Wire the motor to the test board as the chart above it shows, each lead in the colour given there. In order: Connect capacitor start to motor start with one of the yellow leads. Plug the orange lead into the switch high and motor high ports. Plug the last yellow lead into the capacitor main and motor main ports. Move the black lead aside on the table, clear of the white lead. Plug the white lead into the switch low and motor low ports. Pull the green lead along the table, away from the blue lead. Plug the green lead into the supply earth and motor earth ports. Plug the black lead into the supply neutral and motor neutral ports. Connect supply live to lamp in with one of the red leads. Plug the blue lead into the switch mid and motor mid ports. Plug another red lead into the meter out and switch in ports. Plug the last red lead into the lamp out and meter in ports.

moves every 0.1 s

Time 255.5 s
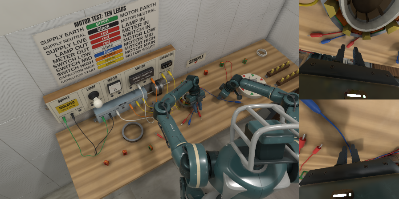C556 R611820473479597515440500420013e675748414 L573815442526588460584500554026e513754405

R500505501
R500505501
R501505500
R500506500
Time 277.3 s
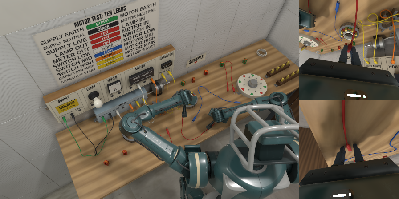C556 R606821439531582548416500554026e660749417 L550776440518582554405500533012e478719368

R500500500
hold
hold
hold
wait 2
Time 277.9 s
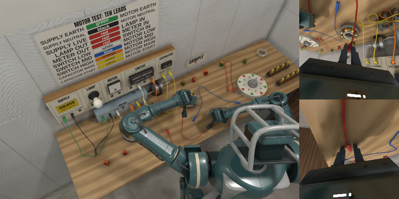C556 R607821439531582548416500555026e660750417 L550776440518582554405500533012e478719368

R499500500500500500474
hold
R500500500
hold
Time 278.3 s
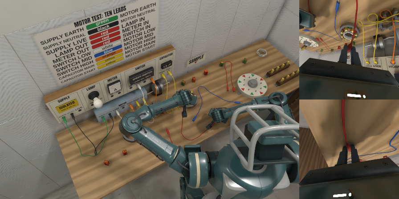C556 R606821439531582548416500555012e659750417 L550776440518582554405500533012e478719368

hold
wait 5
R500496500 L500499500
R500486500 L500495500
R501474499 L501490499
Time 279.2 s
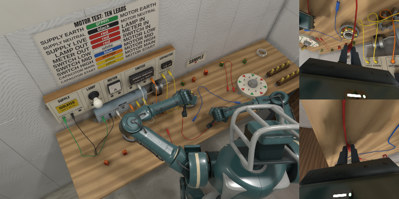C556 R606817439531582548416500555012e660748417 L550775440518582554405500533012e478719368

R503462498 L502486498
R504453495e510473498 L504484495
R508451491e511469496 L508484490
R511452487e511462493 L511485486
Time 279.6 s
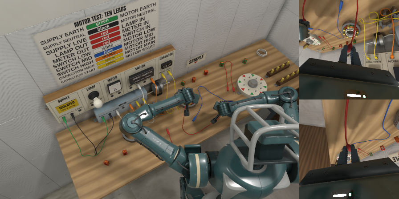C556 R609798436531582548416499554012e664737416 L552768436518582554405500532012e479716367

R514454485e512456489 L513487484
R515454483e512450484 L513486484
R515455482e512450480 L514487483
R515455483500500499500e514458479 L515487483
